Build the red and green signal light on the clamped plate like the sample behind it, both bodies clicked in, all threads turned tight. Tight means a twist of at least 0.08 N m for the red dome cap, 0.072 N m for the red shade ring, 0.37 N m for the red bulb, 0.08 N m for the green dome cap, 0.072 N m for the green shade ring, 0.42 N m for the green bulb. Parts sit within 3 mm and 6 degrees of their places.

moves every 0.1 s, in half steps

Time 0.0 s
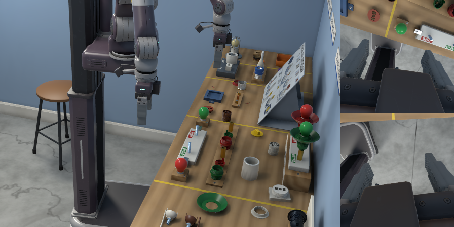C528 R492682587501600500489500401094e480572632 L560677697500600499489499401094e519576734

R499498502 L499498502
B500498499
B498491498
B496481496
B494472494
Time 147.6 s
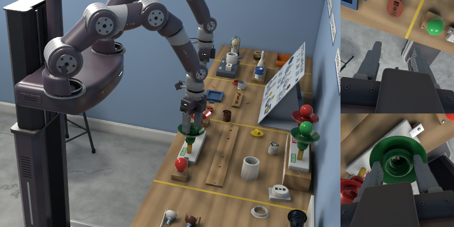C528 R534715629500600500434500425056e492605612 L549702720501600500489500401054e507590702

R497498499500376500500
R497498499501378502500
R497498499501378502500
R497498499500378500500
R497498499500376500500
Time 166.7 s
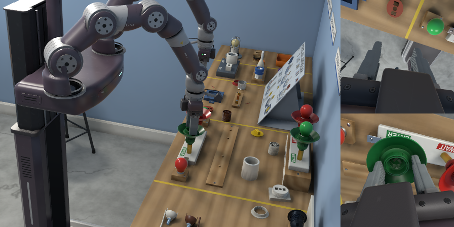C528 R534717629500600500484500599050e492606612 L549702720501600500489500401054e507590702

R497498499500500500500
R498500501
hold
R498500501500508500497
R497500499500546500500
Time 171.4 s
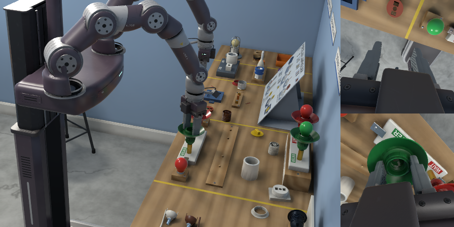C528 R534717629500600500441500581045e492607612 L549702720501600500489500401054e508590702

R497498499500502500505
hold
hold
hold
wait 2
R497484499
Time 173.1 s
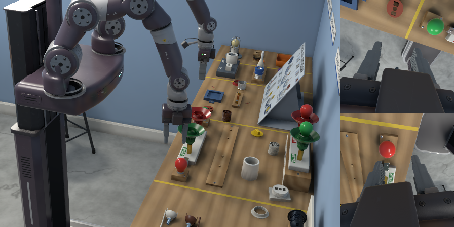C528 R517708590501600501401501487050e483589588 L549702720501600500489500401054e508591703

R450508399498438501500
R466504436498460501500
R486502475
hold
hold
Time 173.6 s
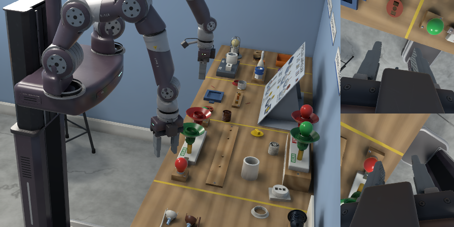C528 R510709576501600500409501458050e481589580 L549702720501600500489500401054e508591703

hold
hold
R499498496
hold
hold
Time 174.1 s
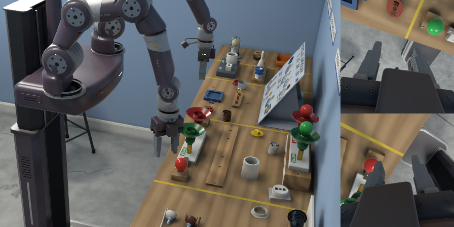C528 R511709576501600500409501459050e481589580 L549702720501600500489500401054e508591703

R497500499
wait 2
B500503500
B501510500
B503521500
B505533500
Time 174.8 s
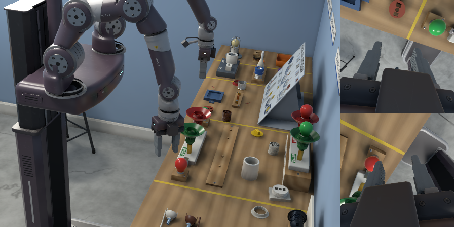C528 R512709579501600500409501459050e483589583 L550701723501600501489501401054e509591706

B506543500
B506552500
B507559501
B508563501
B508565500
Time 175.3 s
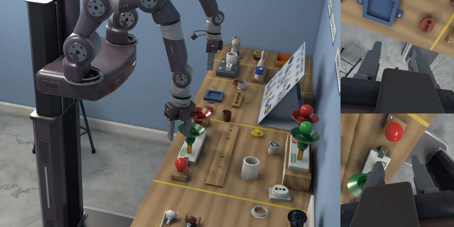C528 R523709606501600500409501458050e494589609 L560701750501600500489500401054e519591732

B508565500
B508564500
B508560500
B507554500
B506546501
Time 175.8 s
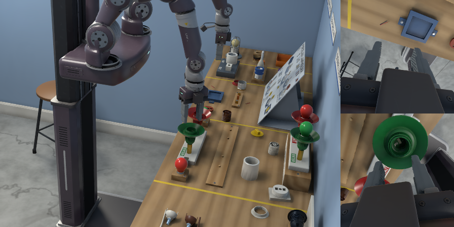C528 R535709637501600499409500458050e506589639 L573702781500600500489500401054e532590763

B505537501
B503526500
B502515500
hold
hold
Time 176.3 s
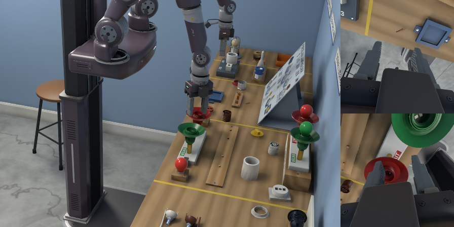C528 R540709648501600500409500458050e511589651 L577702792501600500489500401054e536590774

hold
hold
hold
R487490460500516500500 L525524514500460500508
R473482414500530500500 L549548522500420500500
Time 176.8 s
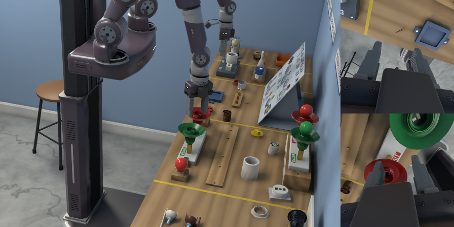C528 R539709647501600500409501459050e510588649 L578702792501600500492500400054e538593775

R469480392500538500500 L561558524500402500500
R468480390500538500500 L562558523502400499500
R466480391498538501500 L561560526501398497500
R467480393498536501500 L559564526501400497500
R466480395498536501500 L554568524501400497500
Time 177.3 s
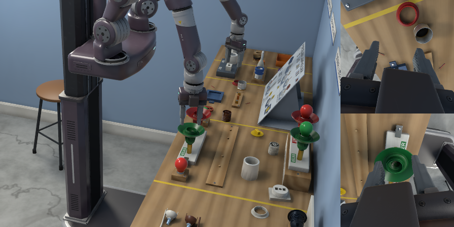C528 R532704619501600500400501491050e502585632 L594718799500600500572500431062e549615780

R468480401498532501500 L547574521501400497500
R479488433498520501500 L536580516503400497500
L525578510504406499500
L513552506501440497500
L503518503501476497500
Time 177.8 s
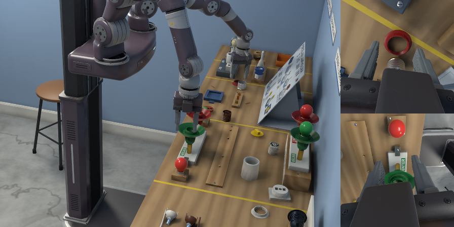C528 R528701603501600500400501510050e498585625 L604738803499600500599501512062e552640781

hold
hold
hold
hold
R500498500
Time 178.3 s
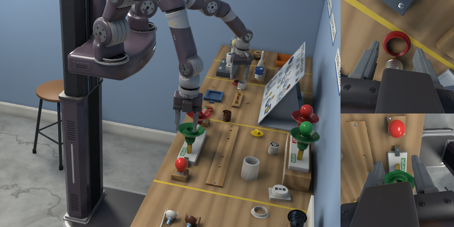C528 R528701603501600499400501510050e498585625 L604739804500600500599500514062e552640781

hold
hold
hold
L497508499
L497520497500502500500
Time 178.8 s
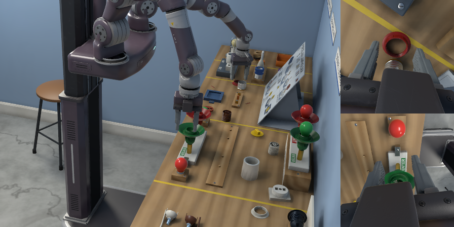C528 R528701603501600499400501510050e498585625 L604740804500600500599500514062e552641781

L497524497
L497520499
L497514499
L497510499
hold
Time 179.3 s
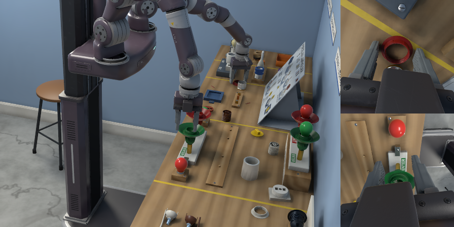C528 R528701603501600499400501510050e498585625 L604745803500600500599500513062e552646781

hold
hold
L498498501499500498480
hold
hold
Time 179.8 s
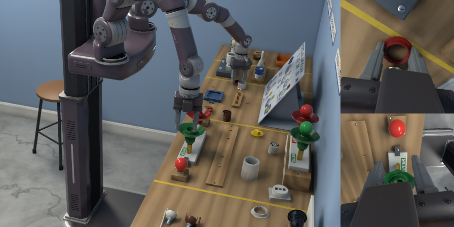C528 R528701603501600499400501510050e498585625 L604745804501600500599499513045e552646781

hold
L497484499
L497458499500500500497
L499436498
L497430499
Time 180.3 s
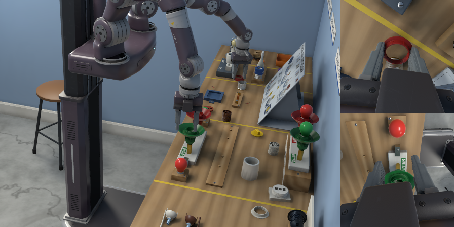C528 R528701603501600499400501510050e498585625 L604738803501600500599499513045e552638781

L488430481501494502500
L477428451501486502500
L463436422498482501500
L454450404498484501500
L452464397499486503500
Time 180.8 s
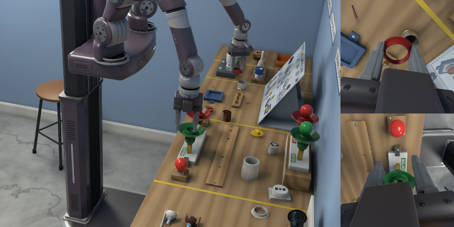C528 R528701603501600499400501510050e498585625 L597721787501600500597499525045e551615774

L451472395499486503500
L451478395498488501500
L450480393500490500500
L450480393498492501500
L450482393498494501500
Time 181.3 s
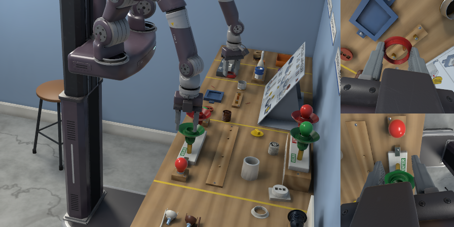C528 R528701603501600499400501510050e498585625 L585715759502600500594498534045e546601757

L450486393499496503500
L450486393499496503500
L450488393
L450488393
L449490395
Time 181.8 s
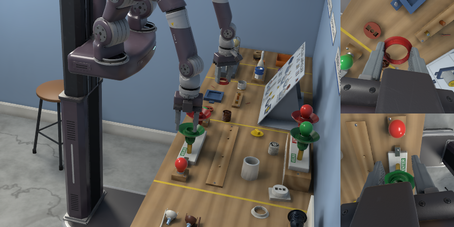C528 R528701603501600499400501510050e498585625 L572712730501600501593499536045e540594739

L451488395
L450490393498502501500
L452490392
L453490394498502501500
L453490394
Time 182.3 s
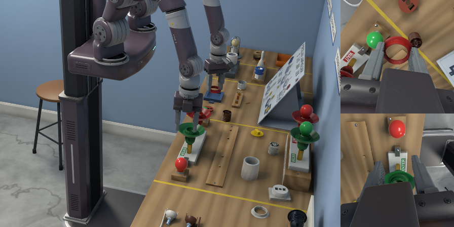C528 R528701602501600499400501510050e498585625 L560710702501600501594499535045e532592721

L450492393
L450494393
L450496393
L452496392498498501500
L453502394498494501500
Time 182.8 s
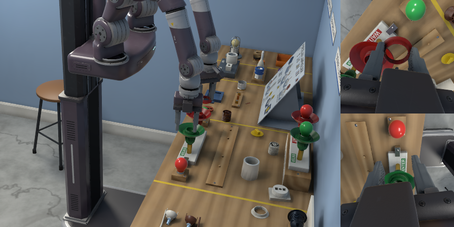C528 R528701602501600499400501510050e498585625 L548709674501600500593499536045e522594705

L453510396498492501500
L463512420
L480508460
hold
hold
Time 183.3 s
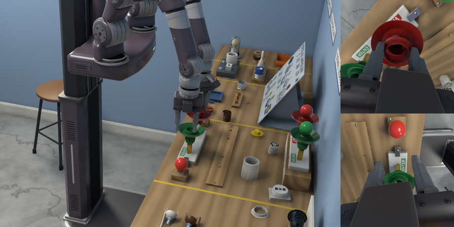C528 R528701602501600499400501510050e498585626 L542711660500600500592500538045e518599696

L499498503
hold
hold
L500508500499498498500
L500516500
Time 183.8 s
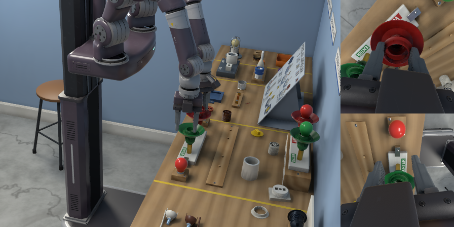C528 R528701602501600500400501510050e498585625 L542712660501600500592499539045e518599696

L498518501
L498514501
L498510501
L499506503
L499504503
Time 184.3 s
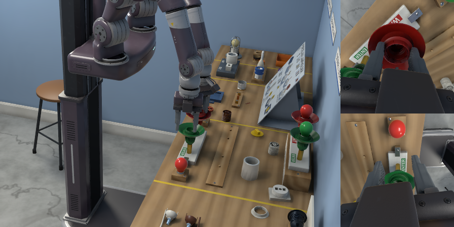C528 R528701602501600499400501510050e498585625 L542715660501600499592499539045e518602694

hold
hold
L499502503500550500500
L501502502500600500500
L501502502500622500500
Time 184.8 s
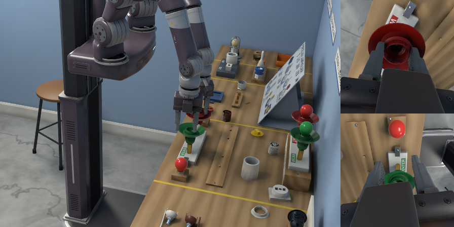C528 R528701602501600499400501510050e498585625 L543715660501600499600499495045e518602694

L500502500500624500500
L500502500498624501500
L500502500498624501500
L498502501500624500500
L498502501499626498500
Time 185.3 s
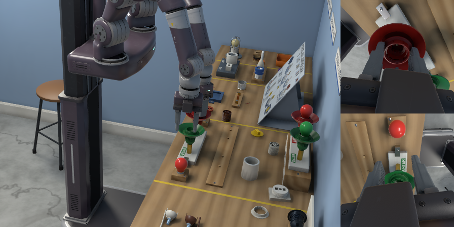C528 R528701602501600500400501510050e498585625 L543715660500600500539500408045e519603694

L498502501497624499500
L498502501498624501500
L498502501498624501500
L498502501500624500500
L496502501500624500500
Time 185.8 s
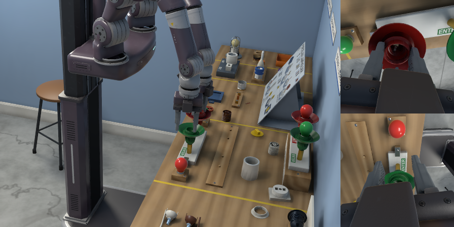C528 R528701602501600499400501510050e498585625 L543716659500600500434500425045e519603694

L496502501500624500500
L496502501498624501500
L497502503498624501500
L497502503500624500500
L497502503500626500500
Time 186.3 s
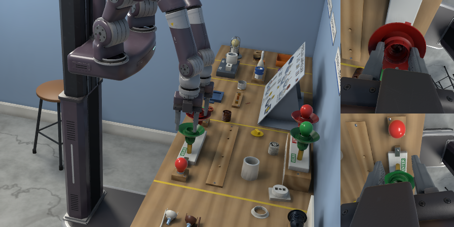C528 R528701602501600500400501510050e498585625 L542716659500600500404500527045e519603694

L497502503500624500500
L497502503500624500500
L499502503500624500500
L499502503498624501500
L499500503497624499500
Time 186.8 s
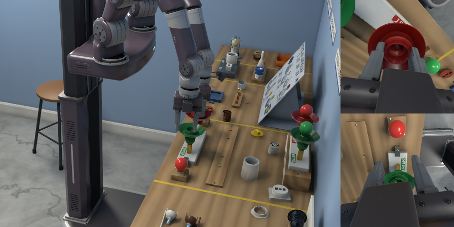C528 R528701602501600499400501510050e498585625 L542716660500600500482500598045e519603694

L499498503497624499500
L499498503499624498500
L499498503500616500500
L499498503498574501500
hold
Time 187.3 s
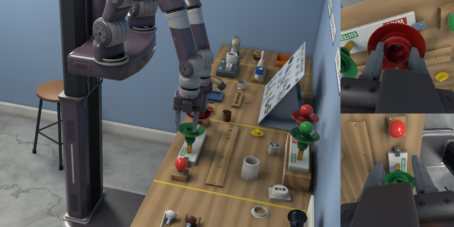C528 R528701602501600500400501510050e498585625 L542716660500600500566500575045e518603694

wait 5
L497498503
hold
hold
L497496503500502500512
hold
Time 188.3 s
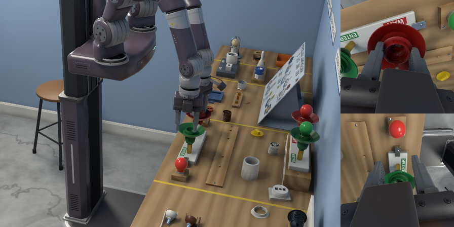C528 R528701602501600500400501510050e498585625 L542716660500600500566500575056e518603694

hold
hold
L501500502500472500500
L501500502500424500500
L499498503499390498500
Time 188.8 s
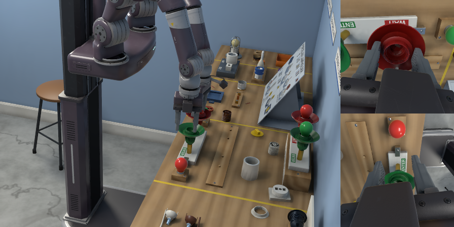C528 R528701602501600500400501510050e498585625 L542716660500600500536500593057e518603694

L499498503499380498500
L497498503500378500500
L499498503500376500500
L499498503500376500500
L498498501500378500500
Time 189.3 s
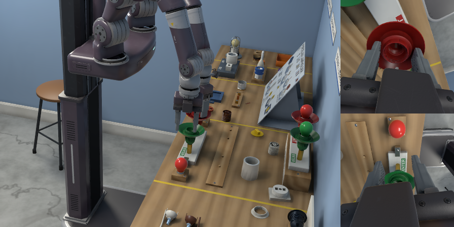C528 R528701602501600500400501510050e498585625 L542716660500600500432500573057e518602694

L498498501500378500500
L498498501500378500500
L499498503500376500500
L499496503500376500500
L499496503500376500500
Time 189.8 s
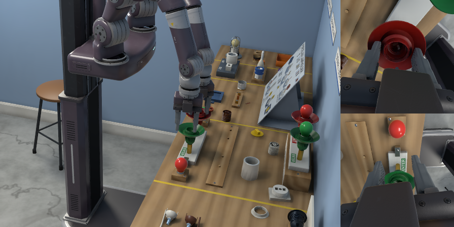C528 R528701602501600500400501510050e498585625 L542715660500600500405500470057e518602695

L499498503500378500500
L499498503500378500500
L498498501500376500500
L498498501500376500500
L499498503500378500500
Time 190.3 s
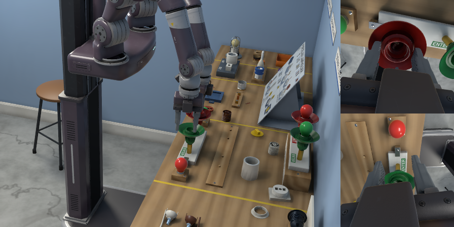C528 R528701602501600500400501510050e498585625 L542715660500600499486499401057e518602695

L499498503500378500500
L499498503500378500500
L499498503499376498500
L499498503499376498500
L498498501500404500487
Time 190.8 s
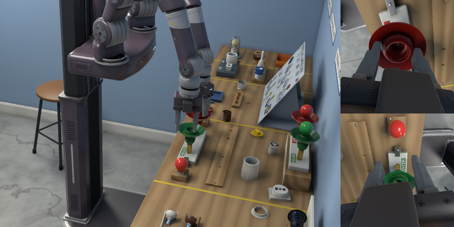C528 R528701602501600500400501510050e498585625 L542715660500600499582499442051e518602695

L498498501500452500500
hold
L497498503500500500497
hold
hold
L497498503500526500500
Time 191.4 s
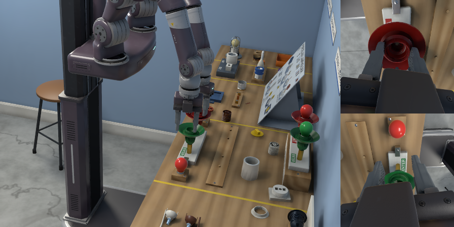C528 R528701602501600500400501510050e498585625 L542715660501600499588499452045e518602695

L497498503500574500500
L497498503501610502500
L497498503501622502500
L497498503500624500500
L497498503500624500500
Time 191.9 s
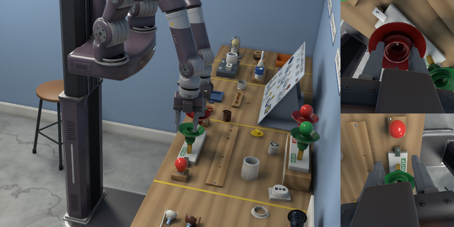C528 R528701602501600500400501510050e498585626 L542715660500600500517500401045e518602694

L497498503498624501500
L497498503498624501500
L497500503500622500500
L497500503500622500500
L497500503501622502500
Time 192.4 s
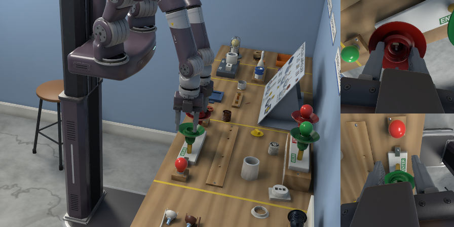C528 R528701602501600500400501510050e498585626 L542715660500600499426500433045e518602695

L497500503501624502500
L497500503500624500500
L497500503500622500500
L497500503500622500500
L497500503501624502500
